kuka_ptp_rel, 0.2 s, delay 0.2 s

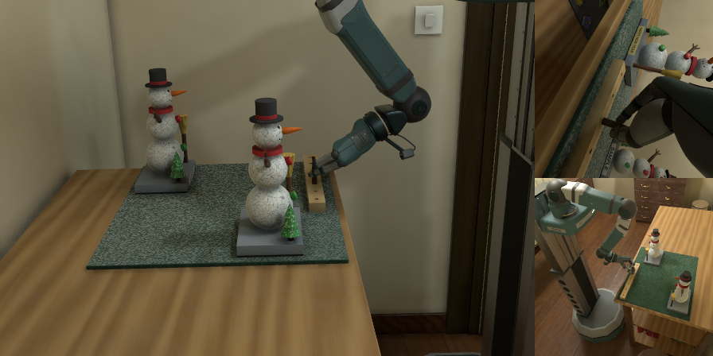R joints -13 99 119 -101 -67, 392 51 57, 71 -40 -57, 49 87 0, 0, tips 15 36 124, 16 58 125, 6 44 71. Torso joints 941. Base. Camera 467 1360 517, 2 -94 -34, -100 -1 -3

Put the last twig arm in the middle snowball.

PTP_REL {A1 -0.01, A2 -0.79, A3 1.04, A4 -0.25, A5 0.00}
SET_middle({middle_x 0.1, middle_y 0.2, middle_z -2.1})
